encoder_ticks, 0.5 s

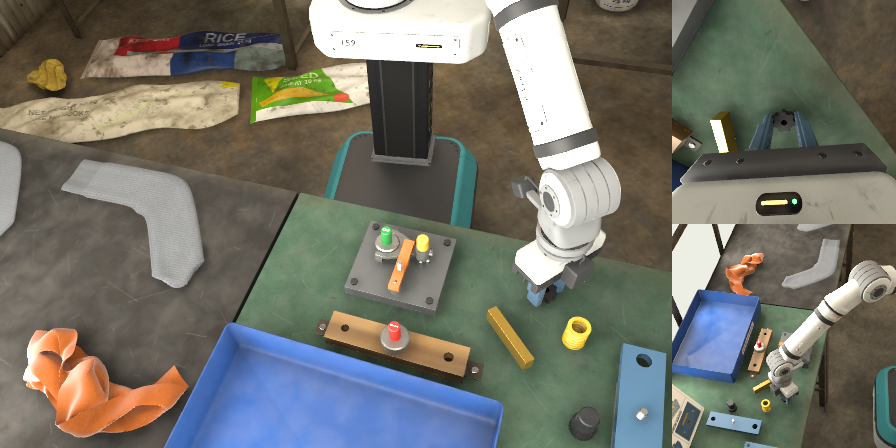R joints -31 60 71 0 50 -12, 635 344 17, 0 0 -100, -68 73 0, 31. Torso joints 531. Camera 1109 231 792, -56 -22 -80, -22 97 -12
1697,2726,2853,2047,2615,1909,31,531

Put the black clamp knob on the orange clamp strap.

1718,2655,2896,2047,2643,1801,0,531
